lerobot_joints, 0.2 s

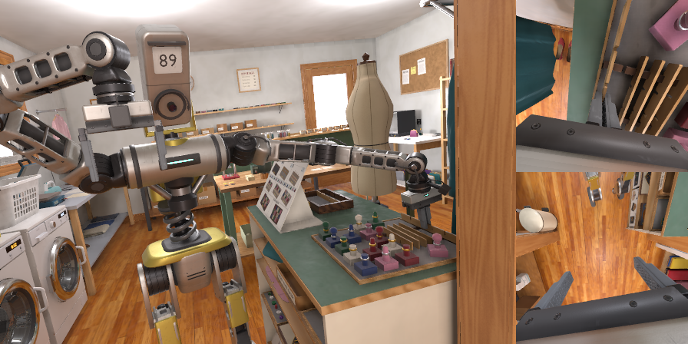R joints 137 36 -105 98 -51 99 -119, 378 -141 385, 0 0 -100, 0 100 0, 110. L joints 44 75 -48 46 -101 74 -45, 359 704 43, 4 14 -99, -24 -96 -14, 3. Torso joints 482. Base. Camera 991 -157 447, -90 41 -17, 43 90 -12
{"right_j1.pos": 137.3, "right_j2.pos": 35.7, "right_j3.pos": -104.9, "right_j4.pos": 98.3, "right_j5.pos": -50.7, "right_j6.pos": 98.7, "right_j7.pos": -119.5, "right_grip.pos": 100, "left_j1.pos": 43.6, "left_j2.pos": 75.3, "left_j3.pos": -47.8, "left_j4.pos": 46.5, "left_j5.pos": -101.1, "left_j6.pos": 74.4, "left_j7.pos": -45.4, "left_grip.pos": 3, "t1.pos": 482.0, "forward.pos": 0.0, "left.pos": 0.0, "turn_left.pos": 0.0}

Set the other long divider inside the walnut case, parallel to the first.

{"right_j1.pos": 137.3, "right_j2.pos": 35.8, "right_j3.pos": -104.9, "right_j4.pos": 98.4, "right_j5.pos": -50.7, "right_j6.pos": 98.7, "right_j7.pos": -119.4, "right_grip.pos": 100, "left_j1.pos": 45.1, "left_j2.pos": 80.1, "left_j3.pos": -46.8, "left_j4.pos": 52.3, "left_j5.pos": -100.5, "left_j6.pos": 78.9, "left_j7.pos": -43.6, "left_grip.pos": 0, "t1.pos": 482.1, "forward.pos": 0.0, "left.pos": 0.0, "turn_left.pos": 0.0}
